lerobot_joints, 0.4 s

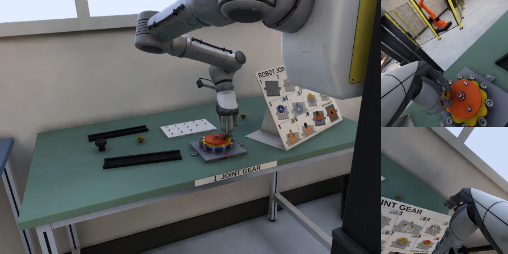R joints 46 89 -37 115 -108 66 -137, 560 -359 353, 0 0 -100, 100 0 0, 104, tips 9 -10 133, 25 112 135, 7 113 135, -11 113 131. L joints 71 32 -91 95 108 -85 -120, 484 96 70, 0 0 -100, 98 -21 0, 13, tips 16 -37 133, 28 -66 135, 6 -66 135, -11 -45 62. Torso joints 882. Base. Camera -458 552 514, 88 -30 -37, -35 -94 -5
{"right_j1.pos": 46.4, "right_j2.pos": 88.5, "right_j3.pos": -36.9, "right_j4.pos": 114.6, "right_j5.pos": -107.8, "right_j6.pos": 66.2, "right_j7.pos": -137.2, "right_grip.pos": 100, "right_thumb_x.pos": 8.8, "right_thumb_y.pos": -10.0, "right_thumb_z.pos": 133.1, "right_index_x.pos": 24.9, "right_index_y.pos": 112.3, "right_index_z.pos": 134.9, "right_middle_x.pos": 6.5, "right_middle_y.pos": 112.7, "right_middle_z.pos": 135.3, "right_ring_x.pos": -11.4, "right_ring_y.pos": 113.1, "right_ring_z.pos": 131.3, "left_j1.pos": 71.4, "left_j2.pos": 31.6, "left_j3.pos": -91.0, "left_j4.pos": 94.6, "left_j5.pos": 108.2, "left_j6.pos": -85.4, "left_j7.pos": -119.7, "left_grip.pos": 12, "left_thumb_x.pos": 16.4, "left_thumb_y.pos": -37.0, "left_thumb_z.pos": 133.4, "left_index_x.pos": 28.1, "left_index_y.pos": -65.8, "left_index_z.pos": 135.2, "left_middle_x.pos": 5.5, "left_middle_y.pos": -66.4, "left_middle_z.pos": 135.0, "left_ring_x.pos": -11.1, "left_ring_y.pos": -44.6, "left_ring_z.pos": 62.1, "t1.pos": 881.5, "forward.pos": 0.0, "left.pos": 0.0, "turn_left.pos": 0.0}

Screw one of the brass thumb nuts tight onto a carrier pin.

{"right_j1.pos": 46.4, "right_j2.pos": 88.6, "right_j3.pos": -36.9, "right_j4.pos": 114.7, "right_j5.pos": -107.8, "right_j6.pos": 66.1, "right_j7.pos": -137.2, "right_grip.pos": 100, "right_thumb_x.pos": 8.8, "right_thumb_y.pos": -9.9, "right_thumb_z.pos": 133.1, "right_index_x.pos": 24.9, "right_index_y.pos": 112.2, "right_index_z.pos": 134.9, "right_middle_x.pos": 6.5, "right_middle_y.pos": 112.7, "right_middle_z.pos": 135.4, "right_ring_x.pos": -11.4, "right_ring_y.pos": 113.1, "right_ring_z.pos": 131.4, "left_j1.pos": 71.0, "left_j2.pos": 33.1, "left_j3.pos": -89.7, "left_j4.pos": 95.3, "left_j5.pos": 109.7, "left_j6.pos": -83.8, "left_j7.pos": -115.6, "left_grip.pos": 16, "left_thumb_x.pos": 16.0, "left_thumb_y.pos": -35.1, "left_thumb_z.pos": 132.8, "left_index_x.pos": 28.5, "left_index_y.pos": -67.9, "left_index_z.pos": 135.7, "left_middle_x.pos": 6.8, "left_middle_y.pos": -68.0, "left_middle_z.pos": 135.3, "left_ring_x.pos": -11.1, "left_ring_y.pos": -44.4, "left_ring_z.pos": 63.9, "t1.pos": 881.6, "forward.pos": 0.0, "left.pos": 0.0, "turn_left.pos": 0.0}
